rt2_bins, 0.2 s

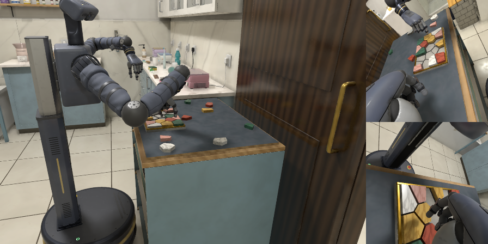R 401 -292 924, 21 1 -98, -64 76 -13, 38, tips 15 10 124, 15 84 126, 6 44 71, -10 41 61, -22 40 56. L 360 165 1025, 0 0 -100, -22 97 0, 40, tips 15 -9 125, 15 -85 126, 7 -44 74, -10 -41 66, -21 -39 60. Base. Camera -26 -1372 1334, 40 84 -36, 91 -42 1

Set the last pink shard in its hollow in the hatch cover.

0 113 100 127 129 139 147 153 128 128 128 128 128 128 128 128 128 128 128 129 128 128 129 128 128 128 128 128 128 149 128 128 128 128 128 128 128 128 128 128 128 128 128 128 128 128 128 128
